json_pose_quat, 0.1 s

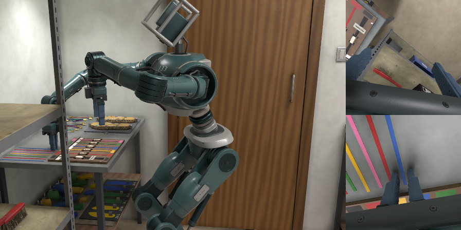R 561 -207 12, 0 0 -100, -45 -89 0, 16. L 401 162 231, 0 0 -100, 0 100 0, 110. Base. Camera 582 1465 582, -33 -91 -26, -94 34 0
{"right": {"position": [0.561, -0.207, 0.012], "rotation": [0.001, -0.973, 0.230, -0.001], "gripper": 0.016}, "left": {"position": [0.401, 0.162, 0.231], "rotation": [0.000, 0.000, 1.000, 0.000], "gripper": 0.110}, "base": [0.000, 0.000, 0.000]}

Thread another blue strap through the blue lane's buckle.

{"right": {"position": [0.561, -0.207, 0.010], "rotation": [0.002, -0.973, 0.230, 0.000], "gripper": 0.008}}
